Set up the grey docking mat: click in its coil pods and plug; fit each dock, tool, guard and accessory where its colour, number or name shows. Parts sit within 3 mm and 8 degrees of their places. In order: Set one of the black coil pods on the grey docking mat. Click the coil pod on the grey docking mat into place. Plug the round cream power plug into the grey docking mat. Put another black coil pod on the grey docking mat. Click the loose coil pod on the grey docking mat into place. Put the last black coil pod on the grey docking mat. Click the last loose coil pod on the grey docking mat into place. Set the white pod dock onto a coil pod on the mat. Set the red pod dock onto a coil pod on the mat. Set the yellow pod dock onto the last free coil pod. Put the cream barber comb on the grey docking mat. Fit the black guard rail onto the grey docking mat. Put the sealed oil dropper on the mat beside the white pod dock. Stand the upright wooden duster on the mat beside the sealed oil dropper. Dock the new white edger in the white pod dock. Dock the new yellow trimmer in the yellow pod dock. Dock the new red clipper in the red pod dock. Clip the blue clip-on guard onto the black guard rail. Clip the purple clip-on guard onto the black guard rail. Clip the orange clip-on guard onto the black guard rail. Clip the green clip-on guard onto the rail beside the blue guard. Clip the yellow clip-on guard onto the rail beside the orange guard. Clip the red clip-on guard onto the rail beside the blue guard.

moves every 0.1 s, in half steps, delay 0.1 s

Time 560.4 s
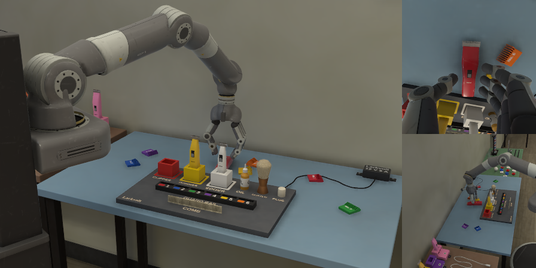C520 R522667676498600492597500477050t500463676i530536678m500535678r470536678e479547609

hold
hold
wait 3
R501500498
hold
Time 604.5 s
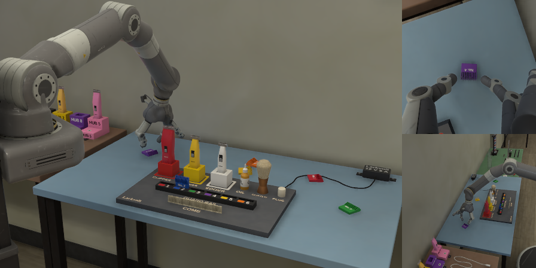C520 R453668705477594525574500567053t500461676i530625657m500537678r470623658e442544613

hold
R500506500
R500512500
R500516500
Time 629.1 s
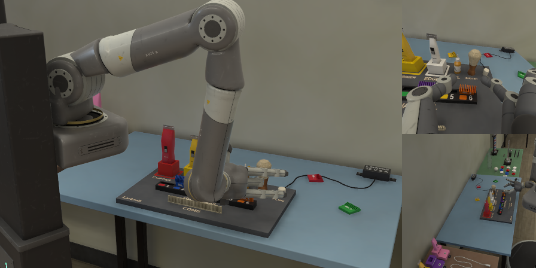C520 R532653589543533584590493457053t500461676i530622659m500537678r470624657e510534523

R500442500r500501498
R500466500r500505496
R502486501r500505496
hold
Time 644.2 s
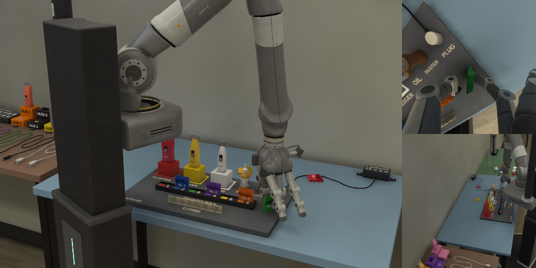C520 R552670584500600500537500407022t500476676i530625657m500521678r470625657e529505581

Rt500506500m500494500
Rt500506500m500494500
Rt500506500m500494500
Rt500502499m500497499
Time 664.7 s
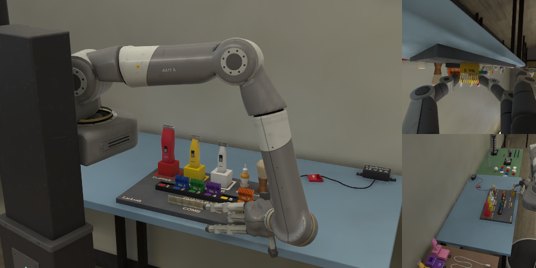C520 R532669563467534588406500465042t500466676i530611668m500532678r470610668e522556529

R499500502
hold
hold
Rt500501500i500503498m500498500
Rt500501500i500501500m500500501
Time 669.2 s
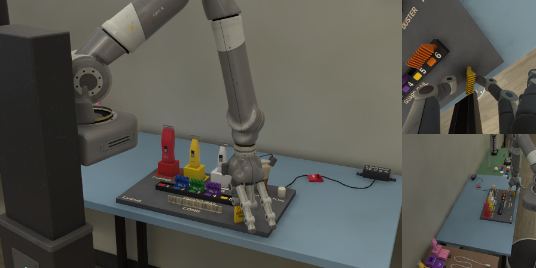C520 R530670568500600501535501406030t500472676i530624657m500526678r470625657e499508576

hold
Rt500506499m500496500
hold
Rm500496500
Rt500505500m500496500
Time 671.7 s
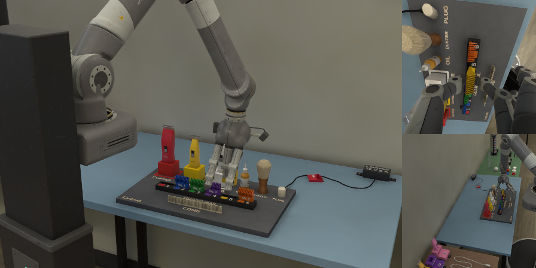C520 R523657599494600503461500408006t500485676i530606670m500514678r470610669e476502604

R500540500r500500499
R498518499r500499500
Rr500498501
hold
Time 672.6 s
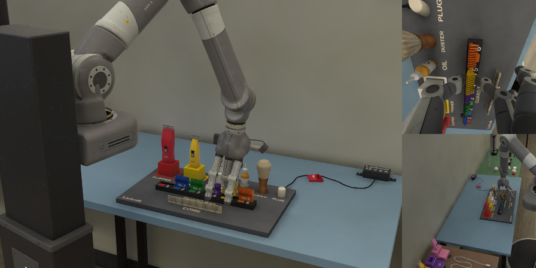C520 R523664599495600505460502408006t500485676i530606671m500514678r470605671e482508604

R500504500510502495500
R498506499509502496500
R499506497508502495500
R501506498
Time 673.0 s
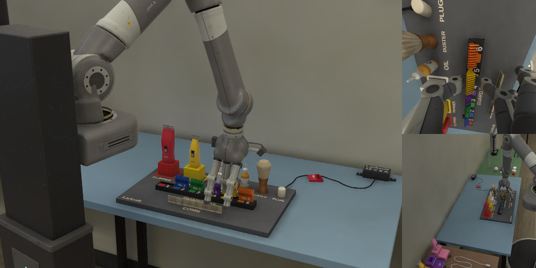C520 R523666599498599512459510409006t500485676i530606671m500514678r470605671e487506596

R503506499
R502504501501500498500
R500504500499500497500
R498504499498500496500
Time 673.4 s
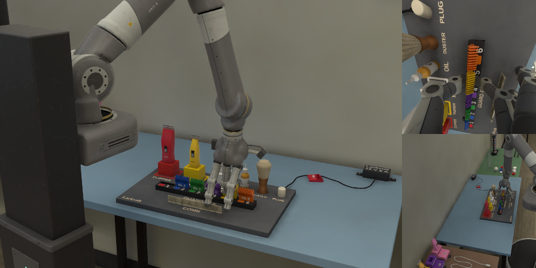C520 R523667599500599514458513410006t500485676i530606671m500514678r470605671e490506593

R497506501497500493500
R498508503497500493500
R497510501497500493500
hold
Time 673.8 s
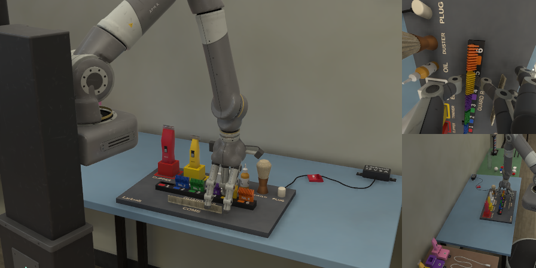C520 R523668599504599512459513410006t500485676i530606671m500514678r470605671e490506592

R498502499
R499500502
hold
Rt500502499m500497499
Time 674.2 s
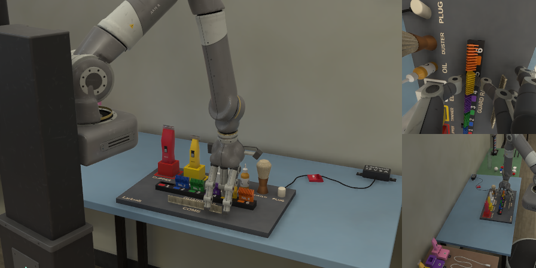C520 R523669599506599511459513410006t500485676i530606671m500514678r470605671e491506591

Rt500501500m500499500
Rt500499500m500501500
Rt500498500m500502500
Rt500496500m500504500
Rt500494500i500501499m500505500r500501499
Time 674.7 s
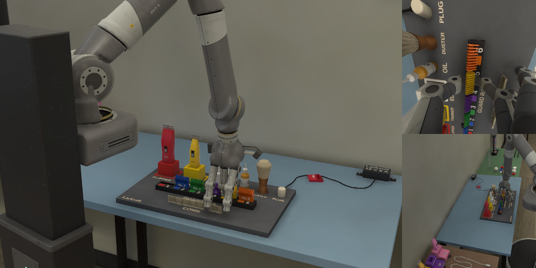C520 R523669599506599511459513410008t500483676i530606671m500515678r470605671e491506591

Rt500486500i500510494m500515500r500510494
Rt500480500i500513491m500526500r500514491
Rt500475500i500513491m500537499r500514490
Rt500472500i500509493m500544498r500509493
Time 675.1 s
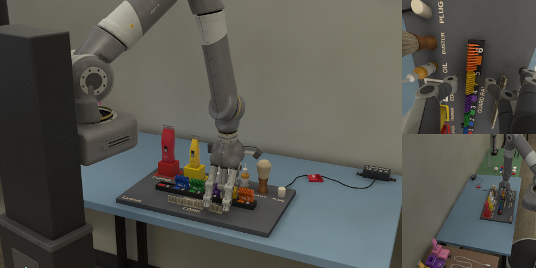C520 R523669599506599511459513410032t500471676i530614666m500526677r470615665e491506591

Rt500471500i500506495m500533499r500505496
Rt500473500m500518501
Rt500482499i500502498m500504501r500502498
Rm500499501r500502498
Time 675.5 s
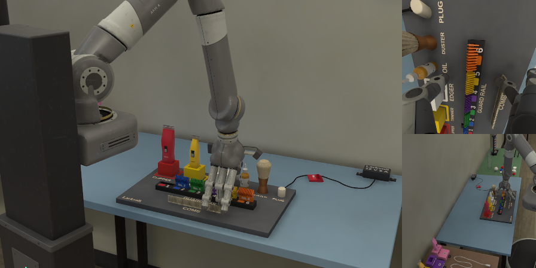C520 R523669599506599511459513410107t500439677i530623658m500570677r470623659e491506591

Ri500501499m500498501r500503497
hold
hold
hold
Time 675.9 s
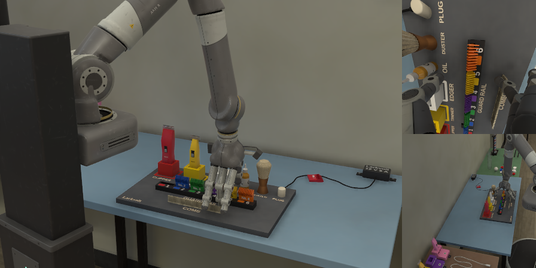C520 R523669599506599511459513410116t500430676i530624657m500569678r470622659e491506591

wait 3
R500498500
R500494500
R500482500
R500464500
R498436499
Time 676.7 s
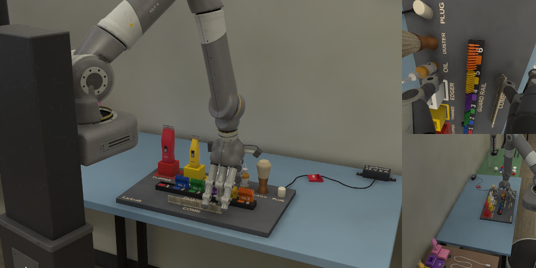C520 R523667599506599511459513410116t500430676i530624657m500569678r470622659e489504591

R503414502
R516410508498496499500
R537420516497494501500
R566444526496492502500
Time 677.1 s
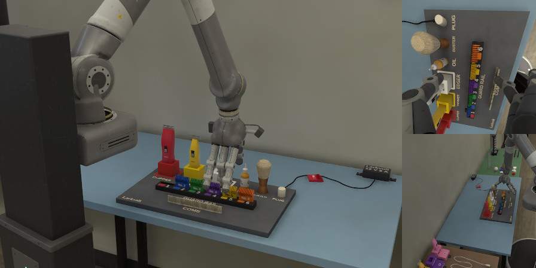C520 R524650600507599511460513409116t500430676i530624657m500569678r470622659e474494594

R587470535494488501500
R595490540494486501500
R596500543494486501500
R595504540496488500500
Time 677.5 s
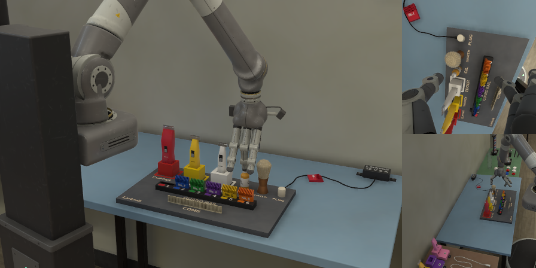C520 R541642607504600508468509406116t500430676i530624657m500569678r470622659e473499601

R595504540497488501500
R595504540497488501500
R597504541497486501500
R594504542496486500500
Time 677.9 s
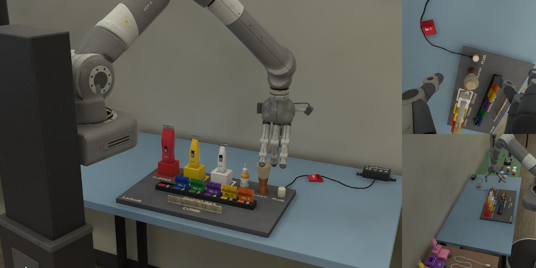C520 R563643616502600505477505403116t500430676i530624657m500569678r470622659e484512608

R592504541497488498500
R589506538498488499500
R586510536500488500500
R576526533500490500500
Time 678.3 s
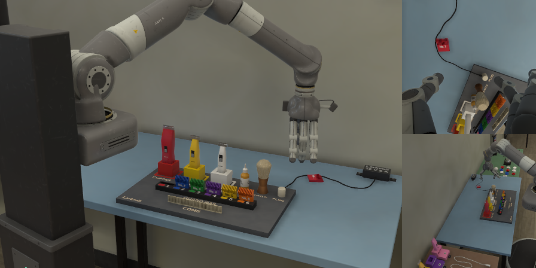C520 R583644625501600501487501401116t500430676i530624657m500569678r470622659e496529610

R565544528498492499500
R544558520499494497500
R520564510501496498500
R505566503
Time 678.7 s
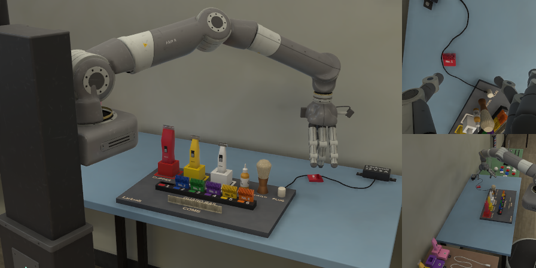C520 R597653631499600499494499400116t500430676i530624657m500569678r470622659e507551607

R502566501
R500558500
R500546500
R500526500
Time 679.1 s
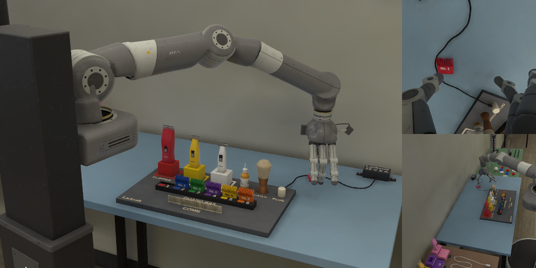C520 R597667631500600500494500400116t500430676i530624657m500569678r470622659e509561606

R500510500
hold
hold
hold
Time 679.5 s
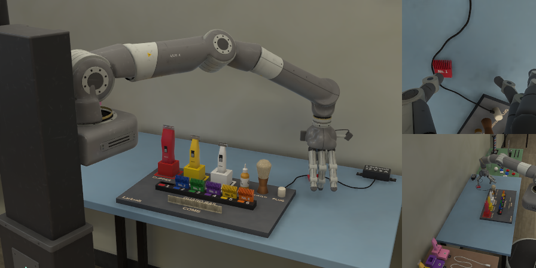C520 R597671631500600500494500400116t500430676i530624657m500569678r470622659e510563606

R500502500
R500512500
R500524500500502500500
R500526500
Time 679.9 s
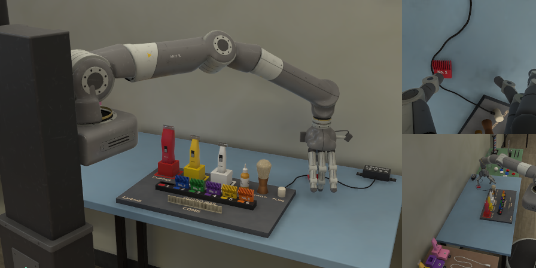C520 R597673631500600500494500400116t500430676i530624657m500569678r470622659e510564606

R500518500
R500508500
hold
hold
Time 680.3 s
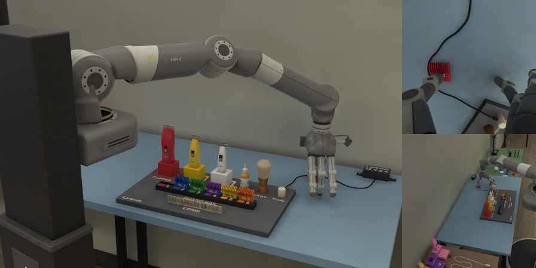C520 R597676631500600500493500400116t500430676i530624657m500569678r470622659e510568605

R499502490
R499500478
R499500471
R498500468
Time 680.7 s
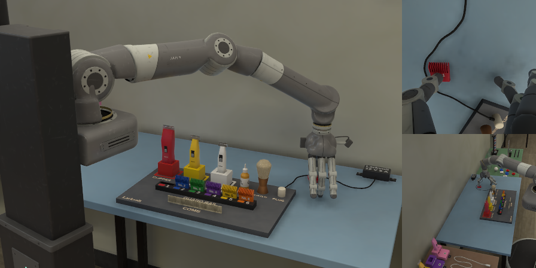C520 R597676628500600500493500400117t500429675i530624657m500569678r470622659e511566605

R497500467
R497500467t500501501
R499500471
R498500477
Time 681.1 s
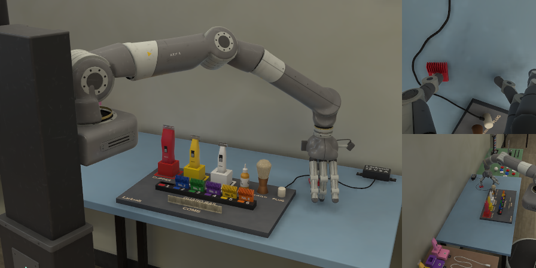C520 R597676621500600500493500400117t500429676i530624657m500569678r470622659e511561604

R498502487
hold
hold
R500490500t500502500
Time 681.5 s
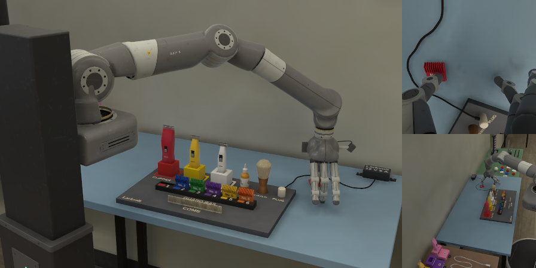C520 R597676619500600501493501400117t500428676i530624657m500569678r470622659e511560603

R500476500
R499470502t500501500
R498474499
R500484500t500499500
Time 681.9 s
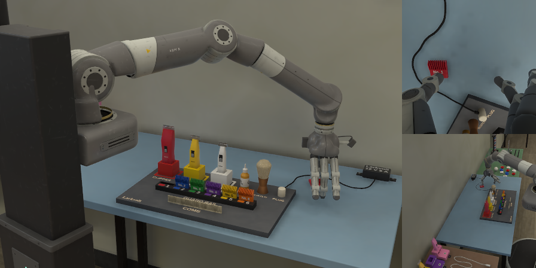C520 R597671619500600500493500400116t500430676i530624657m500569678r470622659e510557603

hold
hold
R500492500
R501484498
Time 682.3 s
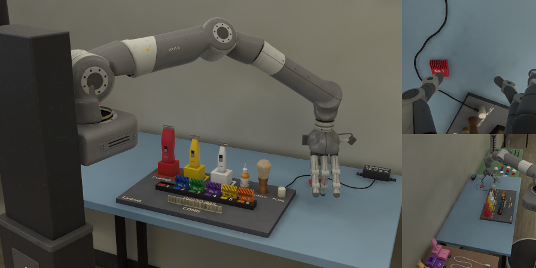C520 R597670619500600500493500400116t500429676i530624657m500569678r470622659e510555604

R500482500
R500484500
R500490500
hold
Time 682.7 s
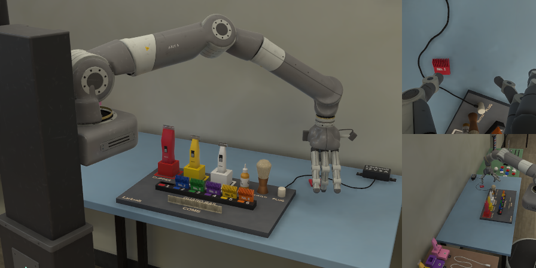C520 R597666619500600500493500400116t500429676i530624657m500569678r470622659e510553604

hold
hold
B504500500
B517500500
B531500499
